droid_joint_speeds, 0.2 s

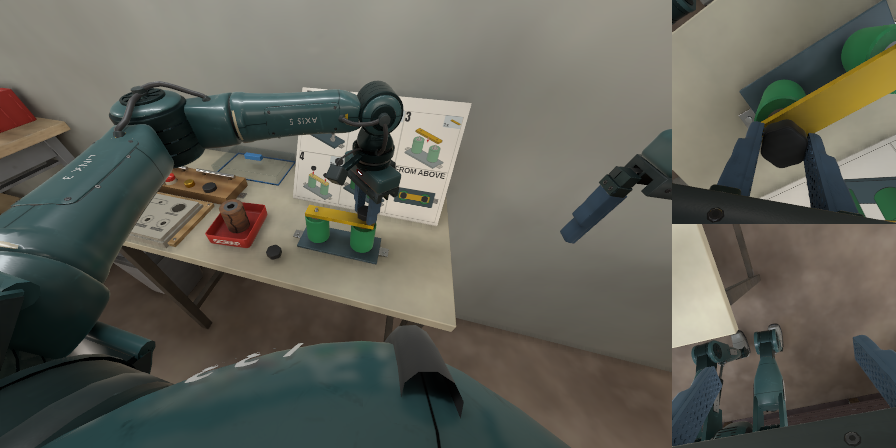R joints 119 62 -96 116 -68 103 -125, 373 -267 247, -1 0 -100, 0 -100 0, 110. L joints 93 23 -89 92 -88 91 -156, 471 61 122, 0 0 -100, 70 71 0, 34. Torso joints 382. Base. Head 16 46. Camera 107 22 461, 67 19 -72, 27 -96 0

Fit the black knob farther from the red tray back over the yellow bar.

[0.00, 0.00, 0.00, 0.00, 0.00, 0.00, 0.00, 0.00, 0.00, 0.00, 0.00, 0.00, 0.00, 0.00, -0.01, 0.56, 0.000, 0.000, 0.000, 0.00, 0.00, 0.00]
